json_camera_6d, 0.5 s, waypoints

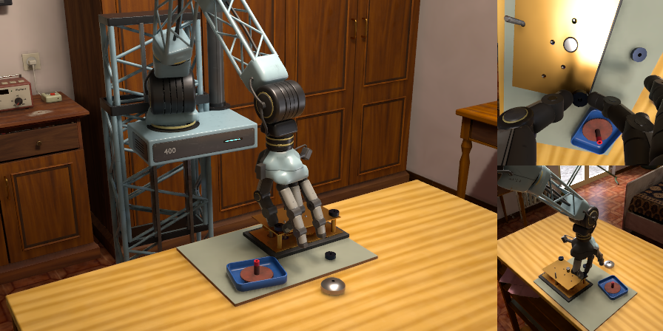R 71 125 1403, 2 93 36, 68 25 -69, 19, tips 0 -22 176, 30 95 176, 0 20 178, -30 96 176. Camera 699, -1 -94 -35
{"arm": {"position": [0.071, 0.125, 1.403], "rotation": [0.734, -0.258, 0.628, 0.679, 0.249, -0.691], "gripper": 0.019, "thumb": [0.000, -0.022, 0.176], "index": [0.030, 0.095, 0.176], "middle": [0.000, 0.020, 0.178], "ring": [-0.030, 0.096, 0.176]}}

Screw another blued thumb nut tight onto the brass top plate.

{"arm": {"position": [0.070, 0.125, 1.404], "rotation": [0.975, 0.065, -0.213, -0.222, 0.349, -0.910], "gripper": 0.004, "thumb": [0.000, -0.014, 0.173], "index": [0.030, 0.095, 0.176], "middle": [0.000, 0.007, 0.174], "ring": [-0.030, 0.095, 0.176]}}
